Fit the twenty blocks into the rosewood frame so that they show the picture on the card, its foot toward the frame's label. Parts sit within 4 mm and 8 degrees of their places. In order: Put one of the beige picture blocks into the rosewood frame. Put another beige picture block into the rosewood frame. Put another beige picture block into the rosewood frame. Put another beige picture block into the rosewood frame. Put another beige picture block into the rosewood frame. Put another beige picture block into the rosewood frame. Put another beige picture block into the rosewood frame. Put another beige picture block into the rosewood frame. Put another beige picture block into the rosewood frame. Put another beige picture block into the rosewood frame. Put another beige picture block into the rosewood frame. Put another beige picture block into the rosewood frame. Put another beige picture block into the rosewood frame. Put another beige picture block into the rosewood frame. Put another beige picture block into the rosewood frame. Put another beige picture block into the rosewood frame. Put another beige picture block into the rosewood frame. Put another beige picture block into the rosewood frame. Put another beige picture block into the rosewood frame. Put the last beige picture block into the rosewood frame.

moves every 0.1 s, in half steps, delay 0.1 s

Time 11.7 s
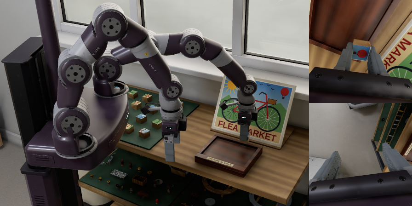C528 R503714558500600499521501598094e464599552 L578754636499600500535500594035e525650637

L524502483500534498500
L511500490500518498500
hold
L500498500
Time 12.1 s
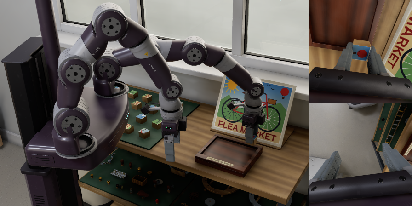C528 R503714558500600499521500598094e464599552 L583755633500600500555500584035e526657635

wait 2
L498498498
hold
L498496498
L496496499
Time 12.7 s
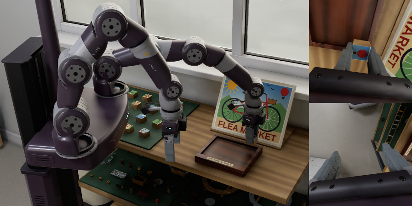C528 R503714558500600500521500598094e464599552 L584755633500600500555500584035e527657635

hold
hold
L495500497
L493504495
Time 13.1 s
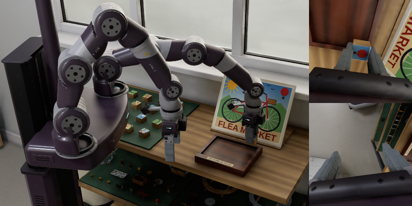C528 R503714558500600500521500598094e464599552 L583755633500600500555500584035e526657635

L493508495
L495512497
L498520498
L500526498
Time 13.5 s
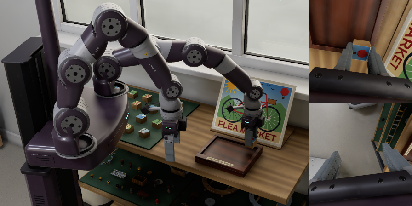C528 R503714558500600500521500598094e464599552 L583758632500600500555500584035e527658634

L500526500
L502520500
L506512501
L508506501
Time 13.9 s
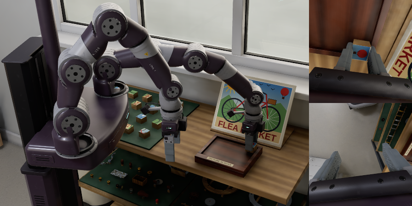C528 R503714558500600500521500598094e464599552 L583763632500600500555500584035e527664634

L506502501
L502500502500500500515
hold
hold
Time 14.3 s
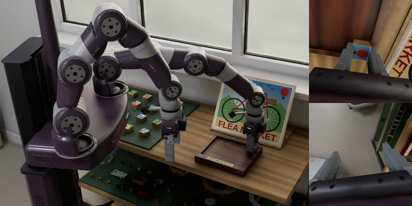C528 R503713558500600500521500598094e464599552 L584764632499600500555500584035e527667635

hold
hold
hold
hold
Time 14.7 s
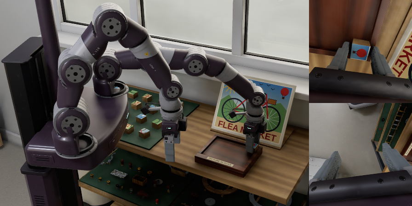C528 R503714558500600500521500598094e464599552 L585764632500600500555500584050e527667635

hold
hold
L498484498
L494470501
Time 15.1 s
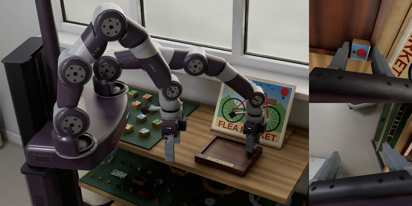C528 R503714558500600500521500598094e464599552 L585764632500600500555500584050e527667635

L480456513500498500500
L462450530500494500506
L435464552500490500500
L411484569500484502500
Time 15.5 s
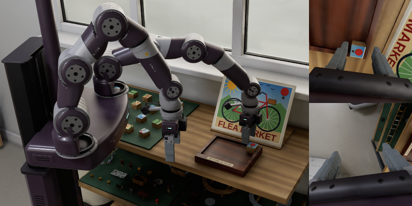C528 R503714558500600500521500598094e464599552 L579755637501600500552500585056e526655637

L400494581498478502500
L397498583500474502500
L395498584500470502500
L393496584500466502500
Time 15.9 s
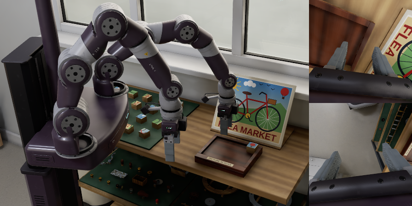C528 R503714558500600500521500598094e464599552 L558754655501600499537500593056e519640647

L393498586500464502500
Re498500500 L395498584502466502500e465474568
L395498584502466502500
L395498584500464502500
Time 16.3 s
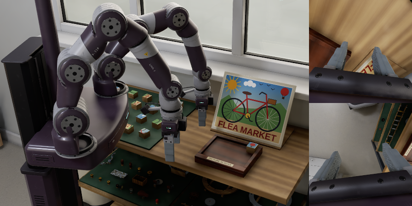C528 R503714558500600500521500598094e464599552 L536754674501600499511500599056e511633662

L397498583500464502500
L397498583502466502500
L395500584502466502500
L395500585500464502500
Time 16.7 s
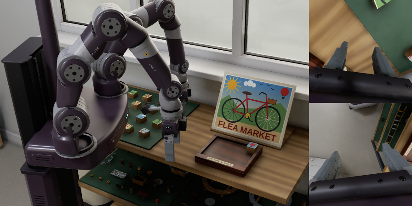C528 R503714558500600500521500598094e464599552 L514754692501600499485501599056e499630678

L395498585500464502500
L395498584502464502500
L397498583502464502500
L397500585500466502500
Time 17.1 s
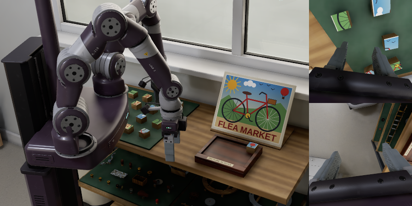C528 R503713558500600500521500598094e464599551 L491754711501600499459501591056e482630692

L395502585500466502500
L395504585503466504500
L395508585503468504500
L397510585502472502500
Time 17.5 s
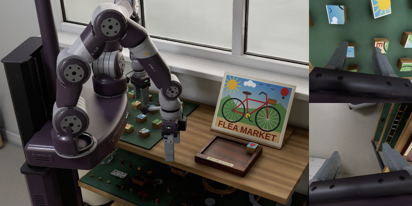C528 R503713558500600500521500598094e464599551 L469755730501600499437501578056e464633702

L400510581502478502500
L411508571502484502500
L439506551502490502500
L464502531502494502500
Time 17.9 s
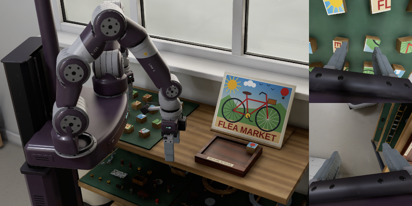C528 R503713558500600500521500598094e464599551 L449757747501600500426501567056e449640709

L482500515
hold
hold
hold
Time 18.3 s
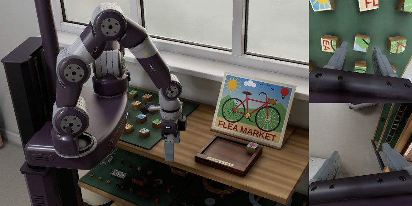C528 R503713558500600499521500598094e464599551 L446758750501600500425500566056e446642710

L500498498
hold
L502498498
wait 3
L500514500
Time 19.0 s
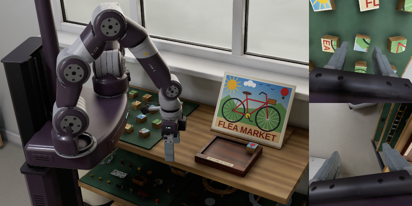C528 R503713558500600499521501598094e464599551 L446758749500600500425500566056e446642710

L498532500
L496540501
L498536500500500500494
L500522498
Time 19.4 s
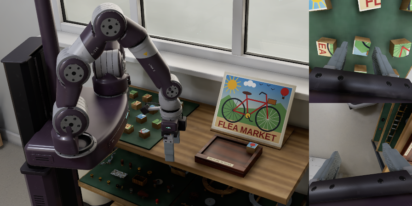C528 R503713558500600499521500598094e464599551 L446764750500600500425500566056e446647712

L500508498500500500477
hold
hold
hold
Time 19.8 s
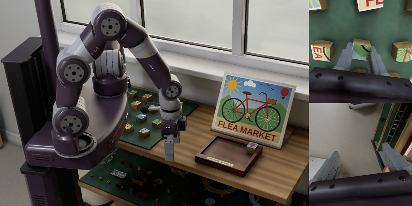C528 R503713558500600499521500598094e464599551 L446767750501600499425501566035e446650713

L500496498500500502492
L501484496
L507470491
L525448474
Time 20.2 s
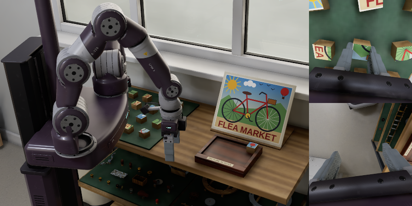C528 R503713558500600499521501598094e464599551 L446765749500600500425500566035e446649712

L546432455
L567444434
L585466417498498498500
L594486408498496498500
